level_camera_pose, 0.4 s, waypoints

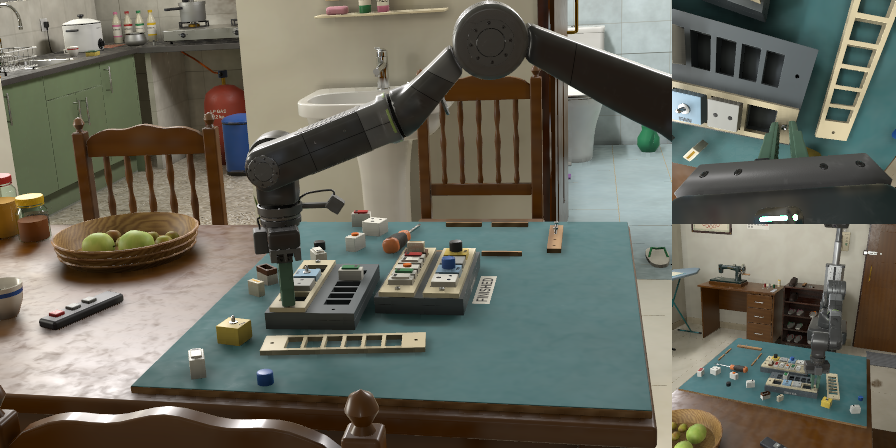R -111 511 1459, 0 100 0, 13 0 -99, 13. Base. Camera 573, -2 26 96, 100 7 0
R472628615500600500513500401013 B500500500

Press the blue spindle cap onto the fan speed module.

R471622608500600500521500402013
